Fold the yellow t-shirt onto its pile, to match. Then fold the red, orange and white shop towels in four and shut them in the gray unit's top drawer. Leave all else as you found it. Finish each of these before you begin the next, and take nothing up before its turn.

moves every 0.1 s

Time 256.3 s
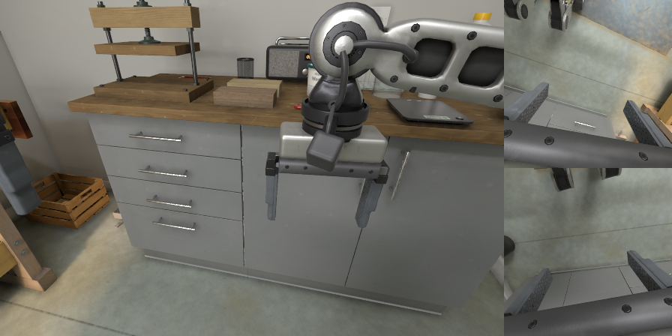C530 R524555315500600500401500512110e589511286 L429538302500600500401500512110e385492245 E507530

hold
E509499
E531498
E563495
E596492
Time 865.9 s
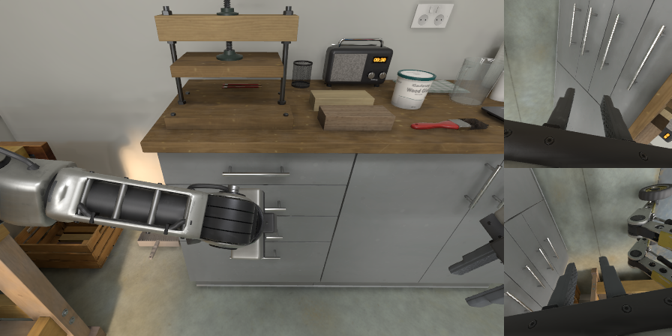C535 R579584298473595517498517402033e632530227 L506595340523573565501433575039e423539301 E500535

R500493498 L487503532510500500500
R500492498 L487503532509500499500
R500492498 L486503533508500499500
R500492497 L486503533508501500500
R500493497 L486503533508501500500
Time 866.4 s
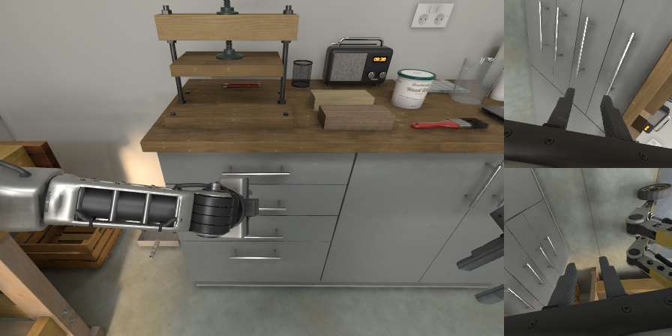C535 R579579297473595517498517402033e632529226 L499596358524561576501422563039e419542299 E500535

R500493498 L487503533508500500500
R500493498 L488503533507500499500e500505499
R500494498 L490504533507500499500e503505500
R500495498 L491504533508500500500
R500496499 L493505532508501500500
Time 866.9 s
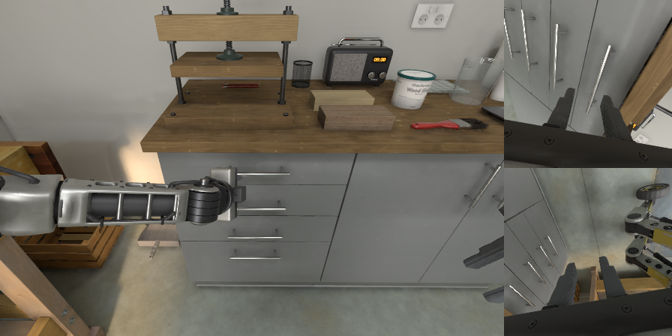C535 R579576296473595517498517402033e632529225 L493599375524550583501414551039e420545299 E500535

R500497499 L495505532508501500500
L499507531506500500500
L503510530
L505511528
L507511525
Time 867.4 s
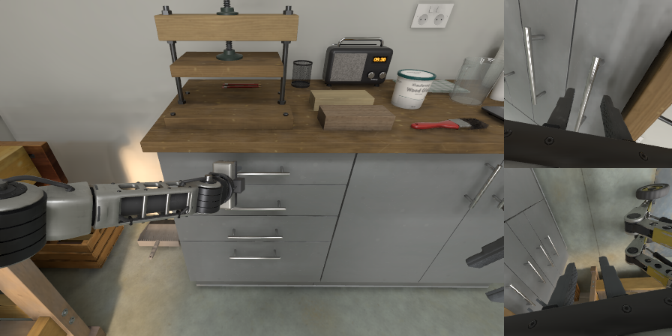C535 R579575296473595517498517402033e631529225 L493603392525543587501410544039e429551300 E500535

L508511520
L507509515
L505506511
L503504507
L501503504
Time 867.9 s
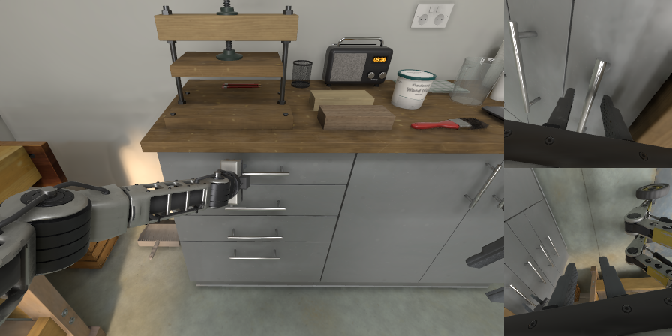C535 R579575296473595517498517401033e631529225 L496607400525543587501410544039e440555301 E500535

L501501501
L500500500
hold
L499500500500500500483
L500500500
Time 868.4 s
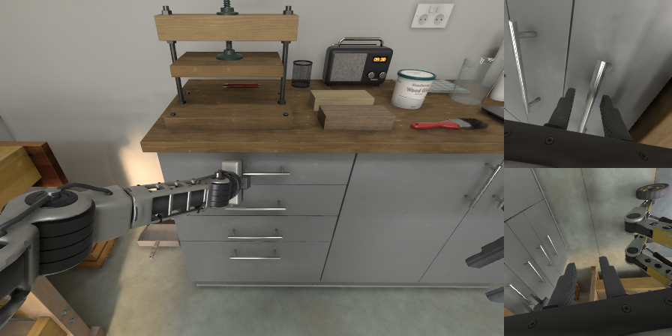C535 R579575296473595517498517401033e632529225 L496608400525543587501410544023e441555301 E500535

L500500501
L500500501500500500478
hold
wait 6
L500502498
L500502495
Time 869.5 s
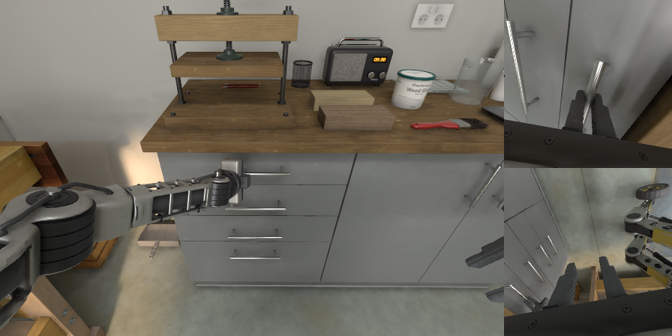C535 R579575296473595517498517401033e631529225 L496607400525543587501410544012e441555301 E500535

L500502492
L500501488e489498500
L500502484e486498499
L501502481e485499498
L501502480e486501498
